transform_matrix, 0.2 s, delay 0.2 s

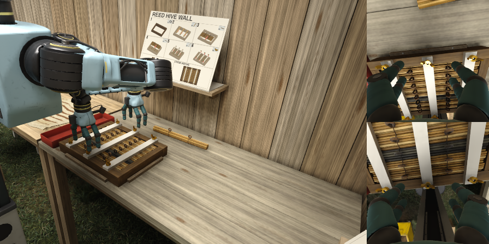R 248 -2 120, 0 0 -100, -10 -99 0, 89, tips 18 -52 132, 19 53 132, -19 53 131, -19 -53 131. L 507 2 120, -1 0 -100, -11 -99 0, 90, tips 18 53 131, 19 -53 131, -19 -53 132, -19 53 131. Base. Camera -219 -768 633, 74 50 -44, 59 -81 7
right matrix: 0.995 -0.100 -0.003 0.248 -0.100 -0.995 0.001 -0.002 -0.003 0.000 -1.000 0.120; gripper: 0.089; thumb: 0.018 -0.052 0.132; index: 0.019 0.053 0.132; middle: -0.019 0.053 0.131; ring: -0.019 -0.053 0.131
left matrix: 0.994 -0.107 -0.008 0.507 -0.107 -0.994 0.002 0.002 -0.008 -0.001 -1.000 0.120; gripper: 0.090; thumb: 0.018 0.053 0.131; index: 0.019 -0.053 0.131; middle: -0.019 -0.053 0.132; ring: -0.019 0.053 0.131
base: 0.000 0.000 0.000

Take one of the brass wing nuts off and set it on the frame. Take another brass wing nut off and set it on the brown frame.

right matrix: 0.907 -0.422 0.004 0.249 -0.422 -0.907 0.002 -0.002 0.003 -0.003 -1.000 0.114; gripper: 0.055; thumb: 0.018 -0.033 0.131; index: 0.019 0.035 0.131; middle: -0.019 0.034 0.131; ring: -0.019 -0.033 0.131
left matrix: 0.894 -0.449 -0.009 0.508 -0.449 -0.894 -0.004 0.003 -0.006 0.007 -1.000 0.114; gripper: 0.056; thumb: 0.018 0.034 0.131; index: 0.019 -0.036 0.131; middle: -0.019 -0.036 0.132; ring: -0.019 0.035 0.131
